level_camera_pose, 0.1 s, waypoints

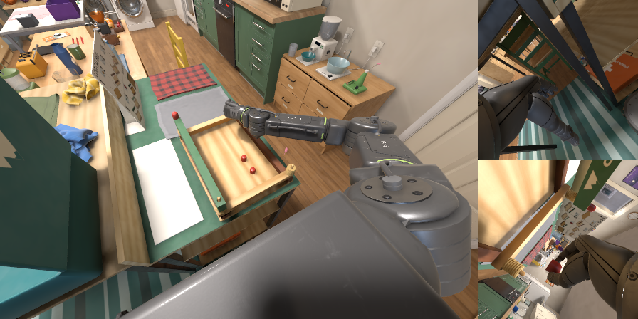R -24 456 578, 4 26 96, -100 9 2, 10, tips 13 23 104, 13 54 105, 5 38 53, -8 35 47, -18 35 43. L -324 717 -142, 0 100 0, 47 0 -88, 81, tips 13 10 103, 18 -89 104, 3 -90 105, -11 -90 102, -24 -88 86. Base. Camera 1437, 0 83 56, 100 0 0
R494614395504526596400509502010t500500500i500500500m500500500r500500500l500500500 L419679215500600500547500412081t500500500i500500500m500500500r500500500l500500500 B500500500

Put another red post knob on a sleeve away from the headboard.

R496615404504527596400509501000t501510497i502491497r500499501l501498502
